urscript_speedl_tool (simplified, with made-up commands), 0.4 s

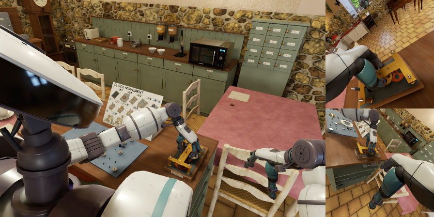R 385 587 511, 0 100 -1, -21 1 98, 119, tips 21 -14 152, 30 130 154, 6 130 155. L 158 751 822, 1 100 2, -87 0 49, 43, tips 21 -26 153, 33 -89 155, 9 -90 155. Base. Camera 837, 2 50 86, 100 -3 0

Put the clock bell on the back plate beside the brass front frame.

right: speedl(in_tool([0.000, 0.000, 0.000, 0.00, 0.00, 0.00]), a=5)
right: rq_move(0)
right: set_thumb([0.000, 0.000, 0.000])
right: set_index([0.000, 0.000, 0.000])
right: set_middle([0.000, 0.000, 0.000])
left: speedl(in_tool([0.002, 0.012, -0.073, 0.00, 0.00, -0.02]), a=5)
left: rq_move(150)
left: set_thumb([0.000, 0.011, 0.000])
left: set_index([0.000, -0.012, 0.000])
left: set_middle([0.000, -0.011, 0.000])
set_base([0.000, 0.000, 0.000])
